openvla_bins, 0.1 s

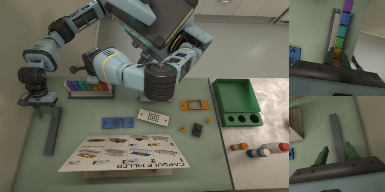R -456 93 708, -4 84 54, -100 0 -8, 56. L -267 -68 779, -31 40 86, -3 -91 41, 19. Base. Camera 799, 6 -41 -91

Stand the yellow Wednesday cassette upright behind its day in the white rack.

127 138 132 128 128 128 130 128 128 128 128 128 128 79 128 128 128
